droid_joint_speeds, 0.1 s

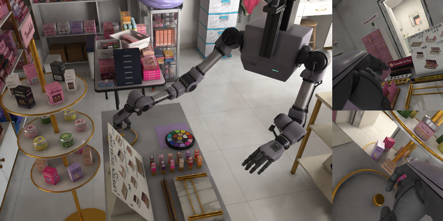R joints 34 25 53 10 -54 19, 616 -554 46, 0 1 -100, 87 -50 -1, 16, tips 15 25 108, 23 68 109, 5 44 74, -11 40 66, -27 37 59. L joints 10 0 120 22 -65 -4, 571 188 222, 43 -34 -84, -86 13 -50, 96, tips 15 12 123, 26 -105 124, 5 -106 125, -16 -106 122, -40 -102 103. Torso joints 504. Base. Camera 1460 426 1102, -64 -50 -58, -62 79 0

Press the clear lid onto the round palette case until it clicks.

[0.06, 0.01, -0.14, 0.01, 0.10, 0.05, 0.84, 0.000, 0.000, 0.000, 0.000, 0.000, 0.000, 0.000, 0.000, 0.000, 0.000, 0.000, 0.000, 0.000, 0.000, 0.000, 0.00, 0.00, 0.00, 0.00, 0.00, 0.00, 0.00, 0.000, 0.000, 0.000, 0.000, 0.000, 0.000, 0.000, 0.000, 0.000, 0.000, 0.000, 0.000, 0.000, 0.000, 0.000, 0.000, 0.000, 0.000, 0.00]
